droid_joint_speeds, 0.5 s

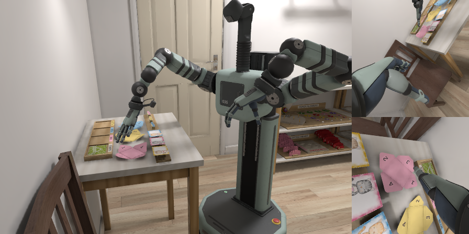R joints 125 19 47 82 55 -20 -25, 573 -163 57, -31 1 -95, 95 -4 -31, 24, tips 47 87 63, 22 118 85, 3 129 85, -15 122 82. L joints 165 66 43 109 65 -32 -80, 437 304 202, -1 -1 -100, -77 64 0, 81, tips 13 10 103, 18 -89 104, 3 -89 105, -11 -90 102. Torso joints 590. Base. Camera 1074 773 476, -58 -75 -31, -78 62 -3

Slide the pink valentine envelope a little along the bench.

[0.00, 0.00, 0.00, 0.00, 0.00, 0.00, 0.00, 0.71, 0.000, 0.000, 0.000, 0.000, 0.000, 0.000, 0.000, 0.000, 0.000, 0.000, 0.000, 0.000, 0.00, 0.00, 0.00, 0.00, 0.00, 0.00, 0.00, 0.00, 0.000, 0.000, 0.000, 0.000, 0.000, 0.000, 0.000, 0.000, 0.000, 0.000, 0.000, 0.000, 0.000, 0.029, -0.023, 0.123]
